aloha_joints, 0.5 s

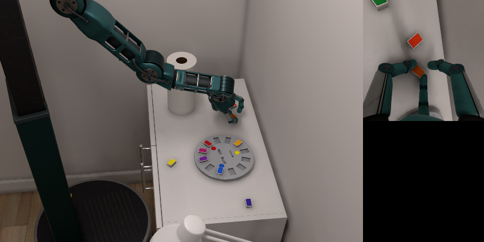R joints 23 35 45 34 -88 19, 611 -118 22, 54 3 -84, 48 -83 28, 29, tips 0 -26 152, 17 10 150, -21 12 152. Torso joints 741. Base. Camera -79 -1288 1255, 27 67 -69, 93 -37 0
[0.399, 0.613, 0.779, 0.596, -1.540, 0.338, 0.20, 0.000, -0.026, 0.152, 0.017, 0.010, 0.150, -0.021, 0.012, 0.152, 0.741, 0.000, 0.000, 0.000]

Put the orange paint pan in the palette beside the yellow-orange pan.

[0.399, 0.571, 0.939, 0.600, -1.621, 0.430, 0.10, 0.000, -0.023, 0.151, 0.017, 0.010, 0.150, -0.017, 0.010, 0.150, 0.741, 0.000, 0.000, 0.000]
